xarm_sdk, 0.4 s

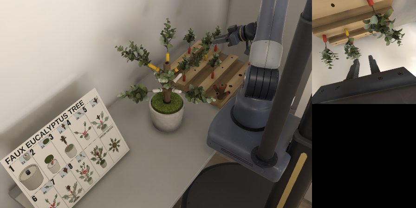R 399 -309 202, 85 16 -51, -14 99 7, 30. Base. Camera -217 965 1173, 43 -56 -71, -80 -60 -1
arm.set_servo_cartesian([398.9, -309.3, 201.8, 172.2, 59.3, -178.4])
arm.set_gripper_position(229)
base.move(0.0, 0.0, 0.0)

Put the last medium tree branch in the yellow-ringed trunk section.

arm.set_servo_cartesian([404.0, -347.7, 119.2, 178.8, 60.6, -179.4])
base.move(0.1, -0.1, 0.0)
